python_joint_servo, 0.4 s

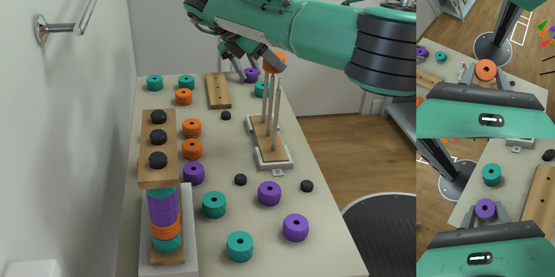R joints 75 50 -89 80 -53 85 -103, 567 -259 22, -43 57 -70, 80 60 0, 47. L joints 102 25 -103 79 146 -97 75, 540 64 223, -66 -26 -70, -37 93 0, 47. Torso joints 527. Base. Camera 645 881 616, 4 -80 -59, -100 -4 -2
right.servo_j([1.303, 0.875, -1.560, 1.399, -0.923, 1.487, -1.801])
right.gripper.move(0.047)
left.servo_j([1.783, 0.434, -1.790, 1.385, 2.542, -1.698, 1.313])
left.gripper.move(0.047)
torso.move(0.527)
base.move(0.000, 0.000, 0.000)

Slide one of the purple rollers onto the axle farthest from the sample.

right.servo_j([1.301, 0.874, -1.559, 1.396, -0.921, 1.490, -1.803])
right.gripper.move(0.036)
left.servo_j([1.754, 0.438, -1.794, 1.395, 2.511, -1.672, 1.298])
left.gripper.move(0.037)
